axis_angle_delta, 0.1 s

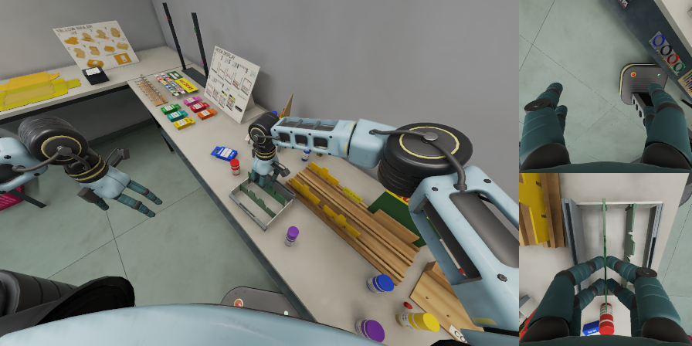R 483 46 98, -4 -4 -100, -80 59 1, 0, tips 19 -7 130, 19 7 131, -19 7 130, -19 -7 130. L 299 389 180, 0 0 -100, 0 -100 0, 112, tips 19 66 131, 19 -66 131, -19 -66 131, -19 66 131. Base. Camera 128 14 596, 62 9 -78, 15 -99 0

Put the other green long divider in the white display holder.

right position: -0.1 -0.2 -0.7; rotation: 0.69 -0.72 0.00 2.1; thumb: 0.0 1.2 -0.6; index: 0.0 -1.8 -1.0; middle: 0.0 -1.7 -0.9; ring: 0.0 1.7 -0.9
left position: 0.0 0.0 0.0; rotation: 0.80 -0.60 0.10 0.1
base: 0.0 0.0 0.0
